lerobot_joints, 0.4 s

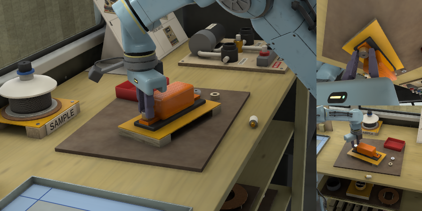R joints -30 35 -56 96 10 78 74, 564 -55 930, 0 0 -100, 77 -64 1, 25. Torso joints 394. Camera 97 807 1331, 42 -83 -38, -90 -43 -6
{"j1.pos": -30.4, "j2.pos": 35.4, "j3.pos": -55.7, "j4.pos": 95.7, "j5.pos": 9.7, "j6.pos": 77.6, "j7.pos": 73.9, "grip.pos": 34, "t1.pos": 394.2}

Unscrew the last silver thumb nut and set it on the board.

{"j1.pos": -24.8, "j2.pos": 31.1, "j3.pos": -43.9, "j4.pos": 95.8, "j5.pos": 3.4, "j6.pos": 73.7, "j7.pos": 45.9, "grip.pos": 26, "t1.pos": 394.1}
